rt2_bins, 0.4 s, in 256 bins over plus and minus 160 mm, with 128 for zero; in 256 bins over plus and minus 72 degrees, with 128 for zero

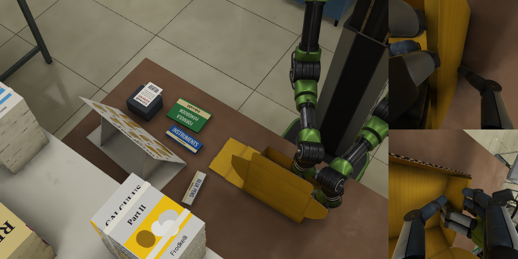R 475 114 84, -20 48 -86, -34 79 52, 29, tips 0 -21 145, 12 25 147, -12 27 147. L 520 144 25, 4 -39 -92, -8 92 -39, 7, tips 0 16 143, 12 -8 145, -12 -8 146. Base. Camera 1323 248 1730, -40 -34 -85, -61 79 -3

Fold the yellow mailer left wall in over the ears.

0 128 128 127 128 128 128 224 128 128 128 128 125 128 128 123 127 128 128 128 128 128 128 255 128 129 129 128 128 128 128 128 128 128 128 128
